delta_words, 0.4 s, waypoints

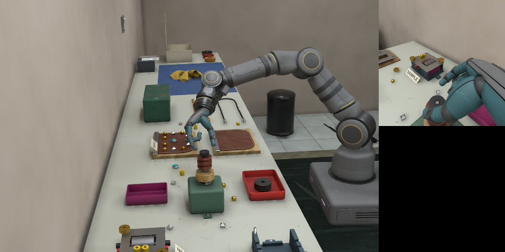R 21 494 1151, 31 74 -60, -89 0 -45, 29, tips 13 11 104, 13 68 105, 5 36 63. Base. Camera 691, -1 35 94, 100 4 0

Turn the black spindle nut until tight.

R left 1 down 10 away 1 tipnear 13 ccw 11 tipright 8 open 1t500500500i500500500m500500500 B500500500
